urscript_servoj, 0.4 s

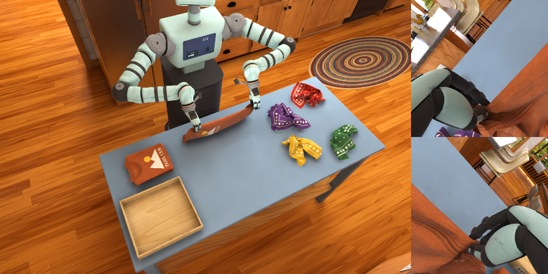R joints 62 66 -58 126 77 -96 103, 464 -190 993, -2 0 -100, 100 0 -2, 0, tips 13 36 103, 21 45 104, 3 44 104. L joints 69 59 -64 126 78 -102 112, 459 145 994, -2 0 -100, -100 0 2, 0, tips 10 -38 102, 18 -46 105, 2 -47 105. Torso joints 283. Base. Camera 1202 -522 2098, -50 27 -82, 43 90 3
servoj([1.0823, 1.1529, -1.0036, 2.1996, 1.3412, -1.6747, 1.8044]) # right
rq_move(255) # right
set_thumb([0.013, 0.036, 0.103]) # right
set_index([0.021, 0.045, 0.104]) # right
set_middle([0.003, 0.044, 0.104]) # right
servoj([1.2003, 1.0366, -1.1086, 2.1952, 1.3671, -1.7723, 1.9584]) # left
rq_move(255) # left
set_thumb([0.010, -0.038, 0.102]) # left
set_index([0.018, -0.046, 0.105]) # left
set_middle([0.002, -0.047, 0.105]) # left
set_torso([0.283])
set_base([0.000, 0.000, 0.0000])

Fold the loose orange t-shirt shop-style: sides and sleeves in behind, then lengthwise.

servoj([1.1853, 1.2375, -0.9624, 2.3047, 1.5121, -1.7582, 1.8808]) # right
set_thumb([0.016, 0.058, 0.091]) # right
set_index([0.017, 0.031, 0.097]) # right
set_middle([0.004, 0.036, 0.100]) # right
servoj([1.3201, 1.1041, -1.0737, 2.2843, 1.5547, -1.8588, 2.0352]) # left
set_thumb([0.016, -0.057, 0.091]) # left
set_index([0.016, -0.030, 0.097]) # left
set_middle([0.004, -0.039, 0.101]) # left
